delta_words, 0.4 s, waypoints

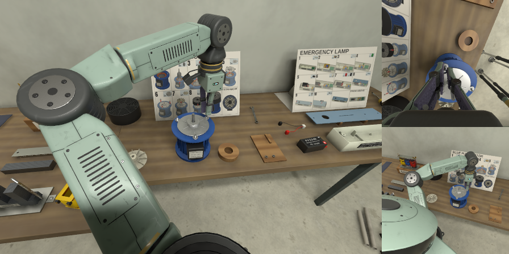R 59 343 461, 1 100 0, 31 0 -95, 6. Base. Camera 514, 0 68 73, 100 0 0

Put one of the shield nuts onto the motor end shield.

R right 1 down 5 tipaway 0 close 6
